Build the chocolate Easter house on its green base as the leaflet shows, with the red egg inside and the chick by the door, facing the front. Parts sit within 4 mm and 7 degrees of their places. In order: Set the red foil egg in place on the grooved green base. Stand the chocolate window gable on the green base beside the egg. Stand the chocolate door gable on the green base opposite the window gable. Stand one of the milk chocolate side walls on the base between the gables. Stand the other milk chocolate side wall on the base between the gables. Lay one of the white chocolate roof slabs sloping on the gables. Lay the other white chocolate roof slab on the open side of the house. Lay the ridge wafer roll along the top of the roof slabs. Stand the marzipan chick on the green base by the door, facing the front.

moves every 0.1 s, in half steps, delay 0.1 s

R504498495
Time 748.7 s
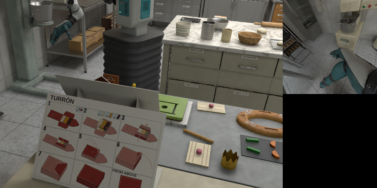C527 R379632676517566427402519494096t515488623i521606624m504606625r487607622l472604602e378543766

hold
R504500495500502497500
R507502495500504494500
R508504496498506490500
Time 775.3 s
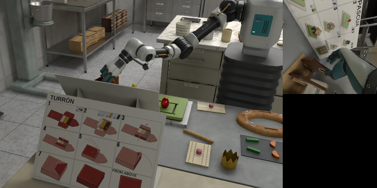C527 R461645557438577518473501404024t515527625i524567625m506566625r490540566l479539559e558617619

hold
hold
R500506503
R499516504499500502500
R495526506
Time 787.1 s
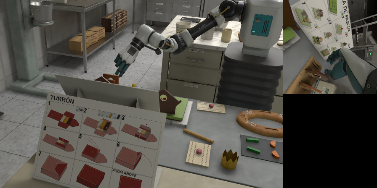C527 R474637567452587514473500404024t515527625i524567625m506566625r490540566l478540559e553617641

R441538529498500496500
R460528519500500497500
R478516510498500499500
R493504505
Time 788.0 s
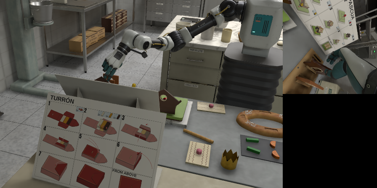C527 R464644572455588512473500404024t515527625i524567625m506566625r490540566l478540559e551615639

R499520502
R496530502
R496532502500502500500
R496526502
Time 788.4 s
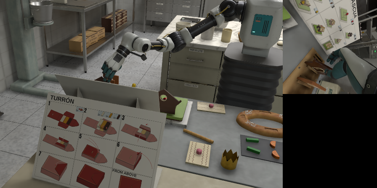C527 R463650572455588513473500404024t515527625i524567625m506566625r490540566l478540559e553616637

R499518502
R500506503502500501500
hold
hold
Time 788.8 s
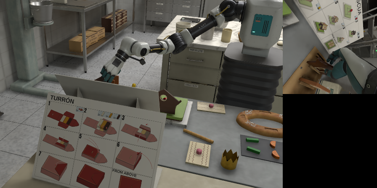C527 R462654572455588513472500404024t515527625i524567625m506566625r490540566l478540559e553616636

Rt500506500i500496500m500495500
hold
Rt500506500i500496500m500495500
Rt500505500i500495500m500495500
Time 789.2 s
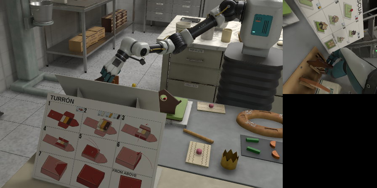C527 R462654572455588513472500404014t515533625i524563625m506561625r490540566l478540559e553617636

Rt500505500m500495500
Rt500505500i500495500m500495500
Rt500505500i500495500m500495500
Rt500500499i500495500m500500499
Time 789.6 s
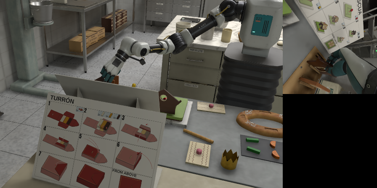C527 R462654572455588513472500404006t515536625i524557625m506557626r490540566l478540559e553616636

Rt500500499i500495500m500500499
Rt501509497i499498499m500496498
Rt501517495i498496498m500493498r500500497l501500498
Rt502523492i498493496m499491496
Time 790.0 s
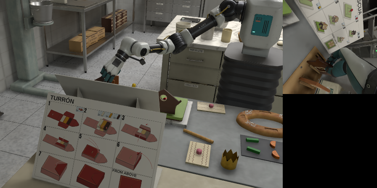C527 R462654573455588513472501404004t515537624i524556626m507556625r490540566l479540559e553616636

Ri498491496m499490495r500500497l501500497
Rm499489495r500500497
Rr500500497l500500498
Rr500500497l500500498
hold
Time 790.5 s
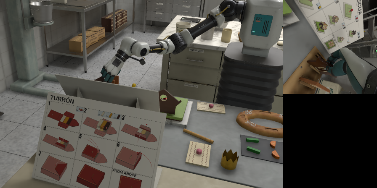C527 R462654573455588513472501404003t515538624i524556625m506556625r490540561l479540555e553617636

R504494501r500500497l500501498
R504482501
R504468501
R508448499t502520493r500501498l500501498
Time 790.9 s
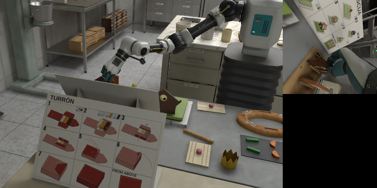C527 R462651573455588514472501404003t515538624i524556625m506556626r490540558l479541553e553616637

R520438498
R547444497
R573460494r499501499
R594474491
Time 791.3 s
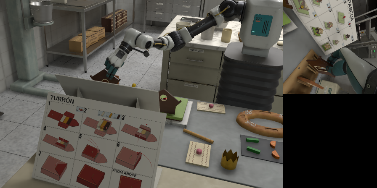C527 R470641571454588513472500404002t515538625i524556625m506556626r490541557l478541551e552616644

R603480487
R607486485m499489494r500502499
R607490485
R609494485
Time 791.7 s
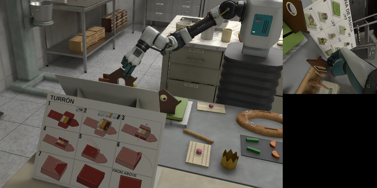C527 R492638568454588513472500404002t515538625i524556625m506556625r490543556l478542551e555620652

R608494484
R607496485
R607498485
R609498485
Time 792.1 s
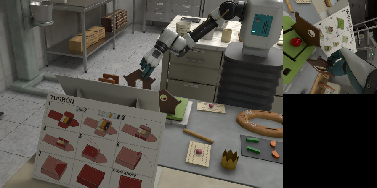C527 R514638565454588513472500404002t515538625i524556625m506556625r490543556l478542551e565631649

R607496485
R608496484
R602498484
R587508487
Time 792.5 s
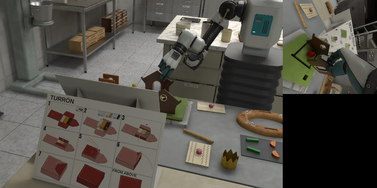C527 R536638562455588513472500404002t515538625i524556625m506556625r490543556l478542551e587645634

R564518489
R536524494
R514522499
hold
